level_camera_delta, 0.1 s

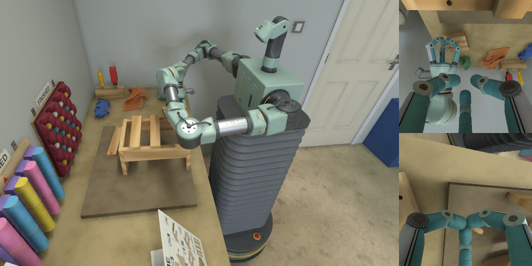R -79 784 1167, 5 96 -28, -22 -26 -94, 3, tips 0 -8 131, 9 5 132, -9 5 132. L -133 596 1044, -12 72 68, -79 35 -50, 18, tips 0 17 147, 15 -9 147, -15 -9 146. Base. Camera 900, 4 63 78, 100 -6 0

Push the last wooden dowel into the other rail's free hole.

R481458474485489502497t500500501i493499496m506499496 L500500500500500500501t500500500i500500500m500500500 B500500500
